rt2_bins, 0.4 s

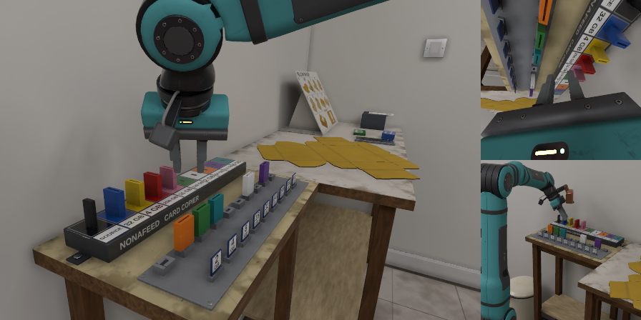R 682 105 112, 27 -42 -87, 85 53 1, 25. Camera 415 482 258, 41 -87 -29, -90 -44 4

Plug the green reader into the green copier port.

0 106 142 116 127 127 67 196
